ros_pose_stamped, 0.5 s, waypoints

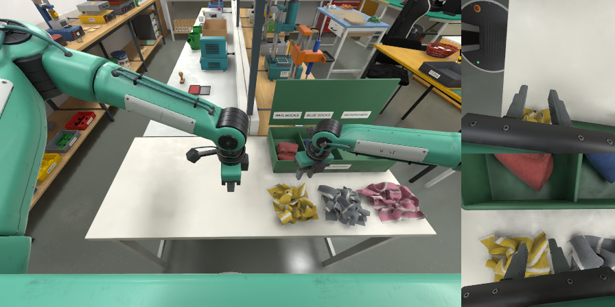R 508 -279 76, 0 0 -100, 18 -98 0, 35. L 417 -2 176, 0 0 -100, 100 1 0, 34. Base. Head 0 49. Camera 134 -2 630, 66 0 -75, 0 -100 0
right_pose: {position: {x: 0.5083, y: -0.2786, z: 0.0757}, orientation: {x: -0.996, y: -0.090, z: 0.000, w: 0.000}}
right_gripper: {position: 0.0346}
left_pose: {position: {x: 0.4171, y: -0.0018, z: 0.1759}, orientation: {x: -0.703, y: -0.711, z: -0.002, w: 0.000}}
left_gripper: {position: 0.0344}
base: {forward: 0.0000, left: 0.0000, turn_left: 0.000}
head: {pan: -0.001, tilt: 0.849}

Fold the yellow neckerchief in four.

right_pose: {position: {x: 0.5081, y: -0.2803, z: 0.0670}, orientation: {x: -0.988, y: -0.157, z: -0.001, w: 0.005}}
right_gripper: {position: 0.0316}
base: {forward: 0.0000, left: -0.0002, turn_left: 0.000}
